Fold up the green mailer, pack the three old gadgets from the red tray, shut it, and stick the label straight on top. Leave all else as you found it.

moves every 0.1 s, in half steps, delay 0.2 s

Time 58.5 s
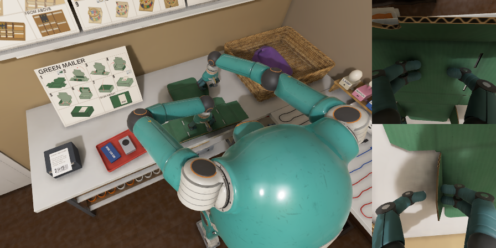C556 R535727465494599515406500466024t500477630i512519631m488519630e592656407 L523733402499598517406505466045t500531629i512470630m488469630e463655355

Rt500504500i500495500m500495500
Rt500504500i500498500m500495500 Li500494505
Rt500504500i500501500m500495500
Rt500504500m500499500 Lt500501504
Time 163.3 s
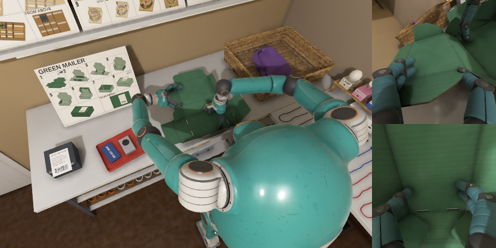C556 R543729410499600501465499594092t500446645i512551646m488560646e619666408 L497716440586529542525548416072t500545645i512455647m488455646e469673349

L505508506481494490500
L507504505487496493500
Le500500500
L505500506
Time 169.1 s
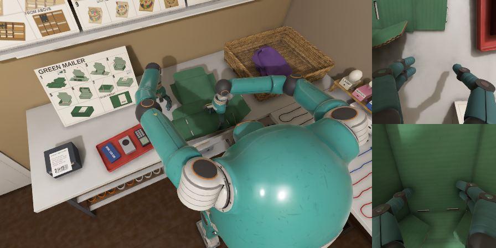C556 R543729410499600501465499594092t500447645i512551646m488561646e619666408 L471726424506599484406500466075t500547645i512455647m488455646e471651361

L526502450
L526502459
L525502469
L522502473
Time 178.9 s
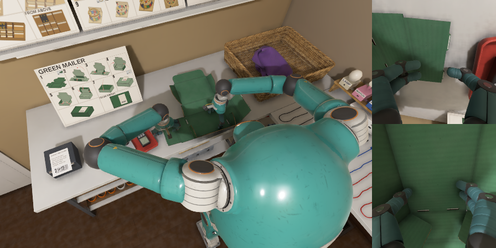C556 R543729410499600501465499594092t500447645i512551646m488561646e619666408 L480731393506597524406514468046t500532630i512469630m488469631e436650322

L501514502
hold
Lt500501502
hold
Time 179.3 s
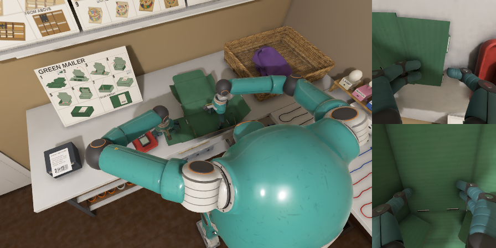C556 R543729410499600501465499594092t500447645i512551646m488561646e619666408 L480733393506597524406513469045t500531628i512469630m488469631e437651322

L503510501i500500501
L509510504t500501503
L517512507
L522512509i500500501
L524514508t500500503
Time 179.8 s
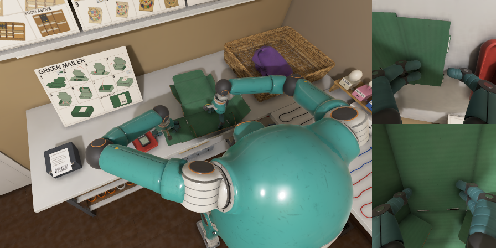C556 R543729410499600501465499594092t500447645i512551646m488561646e619666408 L480733393505597524406513469046t500532628i512469630m488469631e437651322

L524514508
L527516509t500497503i500499501
L524516508t500494503i500499500
Lt500492503
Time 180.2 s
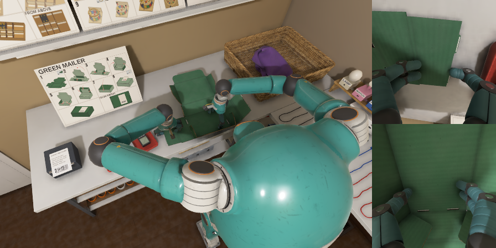C556 R544729410499600501465499594092t500447645i512551646m488561646e619666408 L483733395504597523406512468050t500537629i512470631m488469631e438652325

L519518506t500489502
Lt500488502
L519516506t500486502
L519508506t500485502
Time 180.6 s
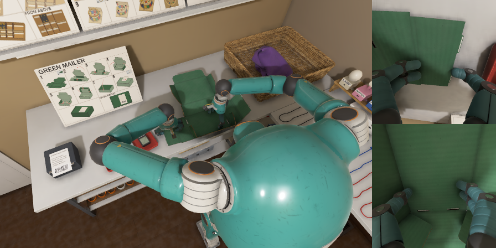C556 R544729410499600501465499594092t500447645i512552646m488561646e619666408 L484733395503597523406510468053t500539630i512469631m488469631e439653326

L517500507t500484501
L519496506t500483500
L520496508t500483498
L521494510t500482496
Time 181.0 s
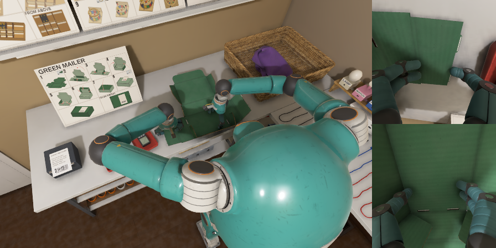C556 R544729410499600501465499594092t500447645i512552646m488561646e619666408 L484731394504597523406511468051t500538633i512469631m488469631e438652326

L521492510t500481494
L521488510t500480492
L522484509t500480491
L525484509t500480491
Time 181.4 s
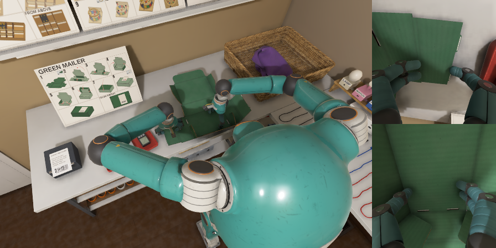C556 R544729410499600501465499594092t500447645i512551646m488560646e619666408 L484730395504597523406512468051t500537635i512469631m488469631e438651325

L513490507t500494496
L502496504t500509502
L498500501t500512503
Lt500510502e499492503
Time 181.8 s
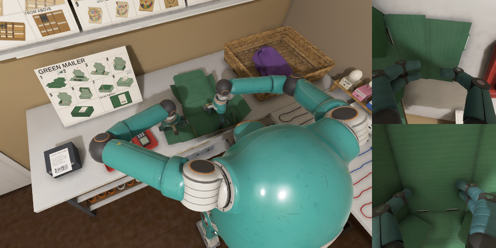C556 R544729410499600501465499594093t500446645i512552646m488560646e619666408 L488727396506597524406514469034t500520627i512469631m488469631e439650327

hold
hold
hold
hold
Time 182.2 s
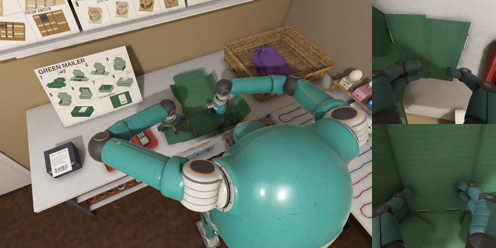C556 R544729410499600501465499594093t500446645i512552646m488560646e619666408 L487727396506597524406514469045t500532629i512469631m488469631e438649327

hold
L498504501
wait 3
L498484501
L498468501
L499476503
hold
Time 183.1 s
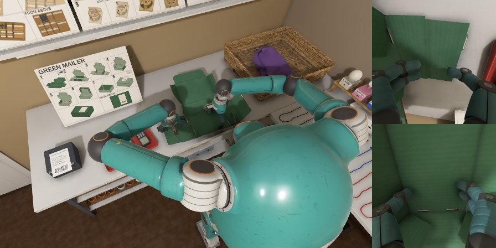C556 R544729410499600501465499594093t500446645i512552646m488560646e619666408 L487725396506597524406514469046t500532629i512469631m488469631e438648327

hold
L499502503
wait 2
L499502503
L499500503
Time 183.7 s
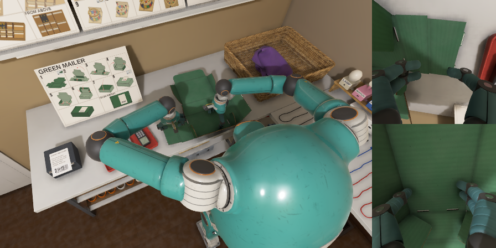C556 R544729410499600501465499594093t500446645i512552646m488560646e619666408 L487722396506597524406514469046t500532629i512469631m488469631e438647326

hold
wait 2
L470504495
L449510488
L461534491
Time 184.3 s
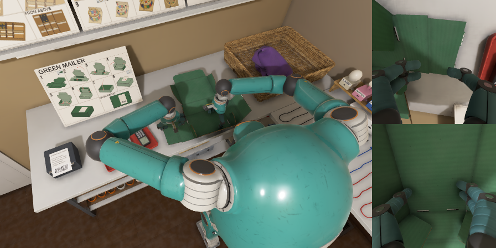C556 R544729410499600501465499594093t500446645i512552646m488560646e619666408 L487722396507597524406514469046t500532629i512469631m488469631e437646325

L488558499500502500500
L499552503
L499530503
L498520501
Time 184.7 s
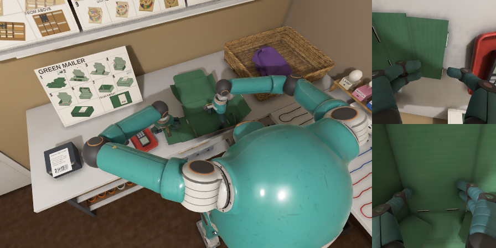C556 R544729410499600501465499594093t500446645i512552646m488560646e619666408 L480728394507597524406514469046t500532629i512469631m488469631e436649322

L500518500
L501512502
L500512500
hold
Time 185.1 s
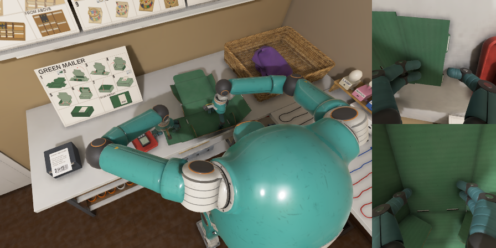C556 R544729410499600501465499594093t500446645i512552646m488560646e619666408 L480733394506597524406514469045t500532629i512469631m488469631e437651322

Lt500501502
L501510502
L509512504
L517512507t500501503
L522512507t500500503
L522512509
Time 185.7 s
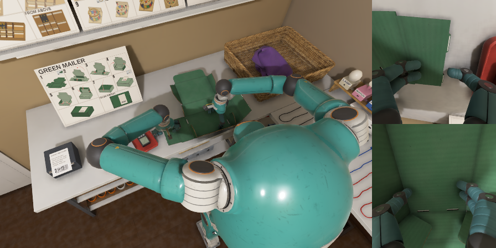C556 R544729410499600501465499594093t500446645i512552646m488561646e619666408 L481733394505597524406513469046t500533628i512469630m488469631e438652324

L524514508t500499503
L527516509
L524516508t500494503
Lt500491502
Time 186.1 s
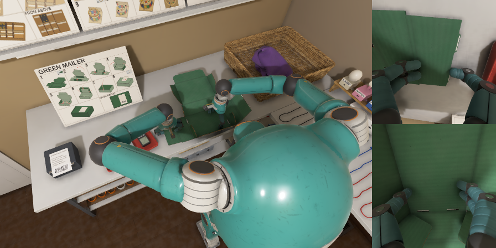C556 R544729410499600501465499594093t500446645i512552646m488561646e619666408 L483733395504597523406512469050t500537629i512469631m488469631e439652326

Lt500489502
Lt500488502
L519516506t500486502
L517508507t500485502
L516498505t500484501
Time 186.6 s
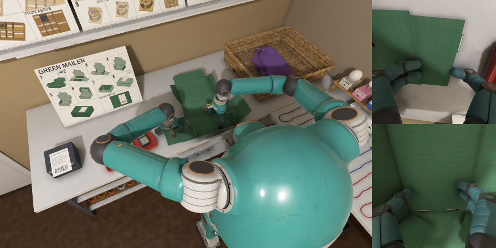C556 R544729410499600501465499594093t500447645i512552646m488561646e619666408 L484733396503597523406510468052t500539630i512469631m488469631e439653327

L519496506t500484500
L520496508t500483498
L521492510t500482496
L521490510t500481494
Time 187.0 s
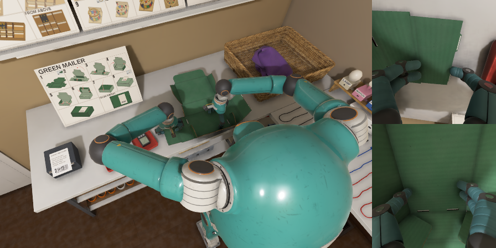C556 R544729410499600501465499594093t500447645i512552646m488561646e619666408 L484731395504597523406511468051t500537633i512469631m488469631e439652326

L521488510t500481492
L522486509t500480491
L525484509t500480490
L508490507t500499498
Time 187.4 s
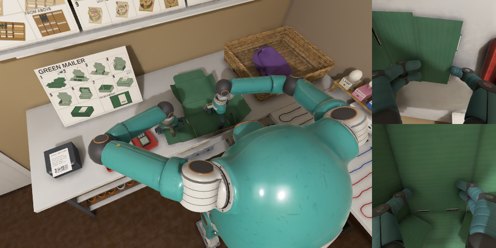C556 R544729410499600501465499594093t500446645i512552646m488561646e619666408 L484730395504597523406512468051t500537635i512469631m488469631e438651326

Lt500510502
L498500501t500512503
hold
hold
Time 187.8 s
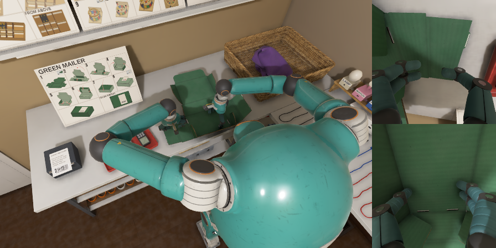C556 R544729410499600501465499594093t500446645i512552646m488560646e619666408 L488727397506597524406514470037t500524628i512469631m488469631e439650327

hold
hold
L498504501
hold
L498504501
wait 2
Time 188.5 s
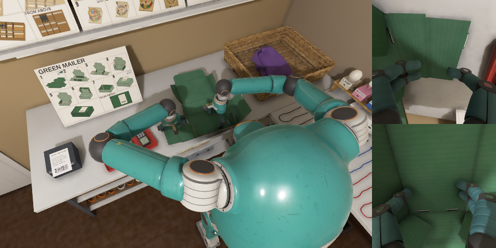C556 R544729410499600501465499594093t500446645i512552646m488560646e619666408 L487727396507597524406514469045t500531629i512469631m488469631e439650327

L499484503
L499468503
L499476503
hold
L498502501
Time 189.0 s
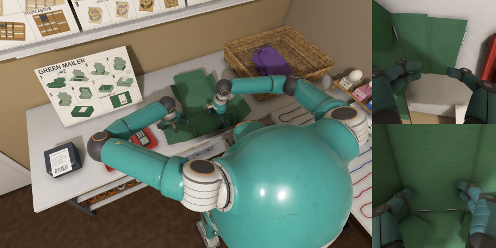C556 R544729410499600501465499594093t500446645i512552646m488560646e619666408 L487722397506597524406514469045t500531629i512469631m488469631e438648327

hold
L496502500
L471504492e490486485
L450510486
L461534491
L486556498
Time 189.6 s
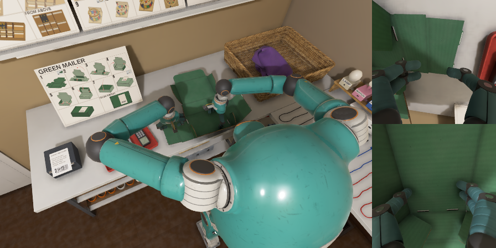C556 R544729410499600501465499594093t500446645i512552646m488560646e619666408 L485722396506597524406514469045t500531629i512469631m488469631e437646325

L498552501
L501532502
L501520502
L500518500
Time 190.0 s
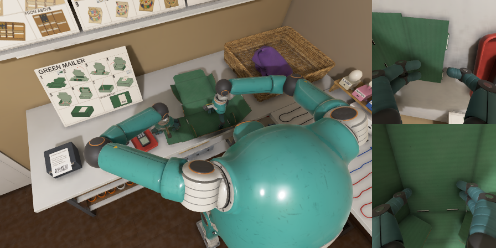C556 R544729410499600501465499594093t500446645i512552646m488560646e619666408 L480731394507597524406514469045t500531629i512469631m488469631e436650322

L498514501
Lt500501501
Lt500502502
hold
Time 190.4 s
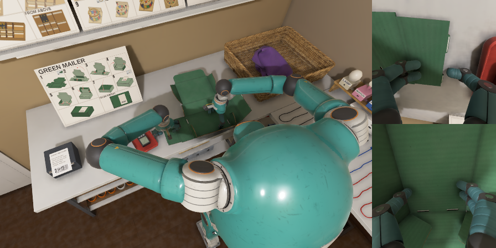C556 R544729410499600501465499594093t500446645i512552646m488561646e619666408 L480733394506597524406513469045t500531628i512469630m488469631e437651323

L501510502t500502503
L508512503
L514512506t500502503
L522514509t500501503
L525514509
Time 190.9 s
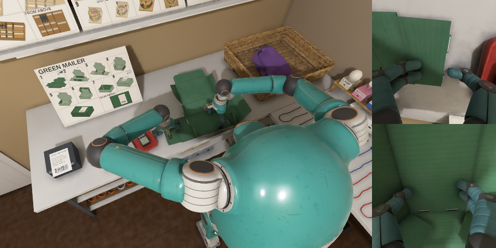C556 R544729410499600501465499594093t500446645i512552646m488561646e619666408 L481733394505597524406513469046t500533628i512469630m488469631e437651323

L524514508t500499503
L524516508
L522516507t500495503
Lt500492503
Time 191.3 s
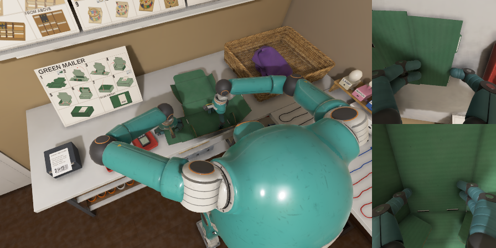C556 R544729410499600501465499594093t500446645i512552646m488561646e619666408 L484733396504597523406511469051t500538629i512469631m488469631e439652326

Lt500490503
Lt500489503
Lt500487502
L517508507t500486502
L519500506t500485501
L519496506t500485500
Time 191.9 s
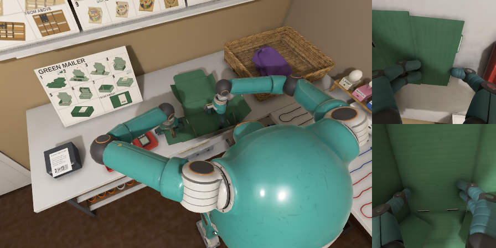C556 R544729410499600501465499594093t500447645i512552646m488561646e619666408 L484732396503597523406510468052t500538630i512469631m488469631e439652327

L520496508t500483498
L520494508t500483496
L521492510t500482494
L521488510t500481493
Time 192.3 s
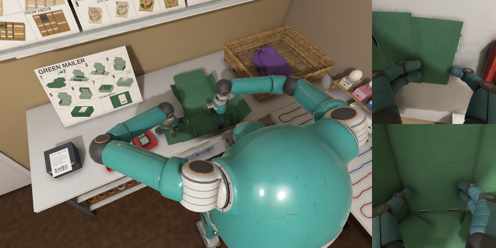C556 R544729410499600501465499594093t500446645i512552646m488561646e619666408 L484731395504597523406511468052t500538634i512469631m488469631e439652326

L521484510t500480492
L523484510t500479491
L526486511t500479491
L507496505t500500498
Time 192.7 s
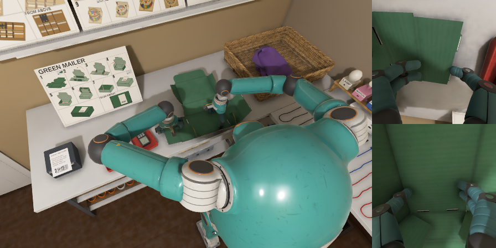C556 R544729410499600501465499594093t500446645i512552646m488560646e619666408 L484729396504597523406512468051t500538634i512469631m488469631e438651326

Lt500511502
Lt500513503
hold
L498500501
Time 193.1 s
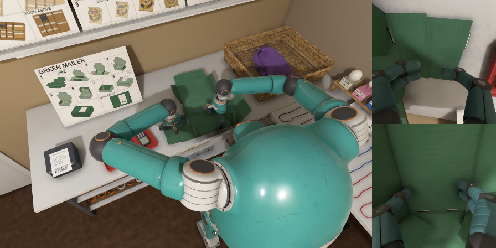C556 R544729410499600501465499594093t500446645i512552646m488560646e619666408 L488727397506597524406514470037t500524628i512469631m488469631e439650328

L498484501
L499468503
L499478503
L498494501
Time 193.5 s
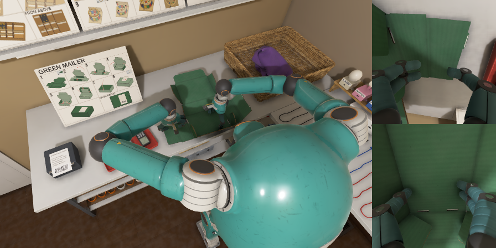C556 R544729410499600501465499594093t500446645i512552646m488560646e619666408 L488725397506597524406514469045t500532629i512469631m488469631e439649327

hold
hold
L470504495
L446510487500502500500
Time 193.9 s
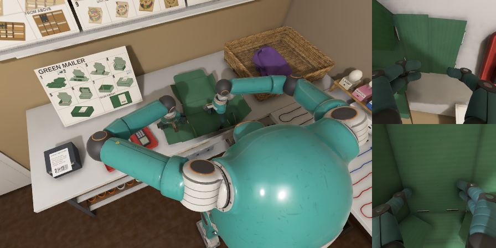C556 R544729410499600501465499594093t500446645i512552646m488560646e619666408 L488722397507597524406514469046t500532629i512469631m488469631e438648327

L458536488
L487560496
L501552502e508522507
L499530503
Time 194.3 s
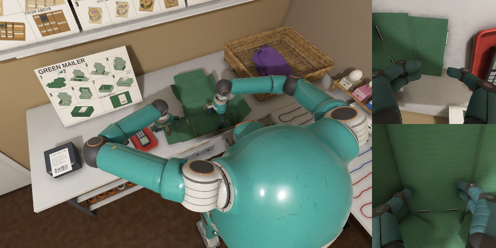C556 R544729410499600501465499594093t500446645i512552646m488560646e619666408 L480726394507597524406514470046t500532629i512469631m488469631e436647322

L499520503
L500520500
L498514501
hold
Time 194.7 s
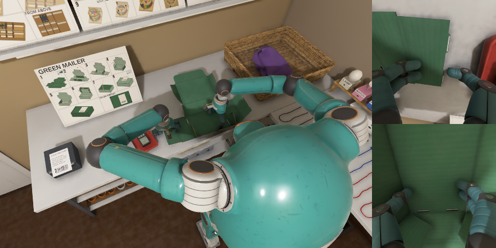C556 R544729410499600501465499594093t500446645i512552646m488560646e619666408 L480733395506597524406514470045t500532629i512469631m488469631e437651323

Lt500501502
hold
L501512502
L508512503t500501503i500501500
L516512505
L522514509t500501503
